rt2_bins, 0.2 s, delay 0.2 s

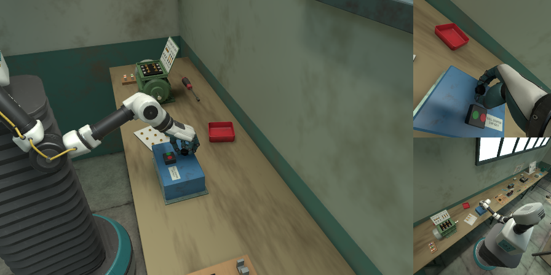R 508 -321 97, 0 -1 -100, 96 -26 0, 20, tips 16 29 124, 24 64 125, 6 64 125, -10 41 58, -22 40 53. Base. Camera 191 -1047 747, 39 70 -60, 87 -50 -1

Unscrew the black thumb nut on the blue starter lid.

0 128 128 128 129 128 207 241 127 128 128 128 128 128 128 128 128 128 128 128 128 129 127 128 128 128
